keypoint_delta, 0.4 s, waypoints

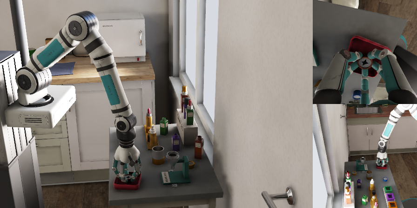R -135 936 1502, 0 100 0, -78 0 62, 34, tips 0 -24 147, 23 -7 146, 15 21 146, -15 21 146, -24 -7 146. Camera 968, -1 38 93, 100 2 0

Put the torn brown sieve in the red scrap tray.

R500506500490500508511500492t500501499i499501499m498498499r501499499l502501499
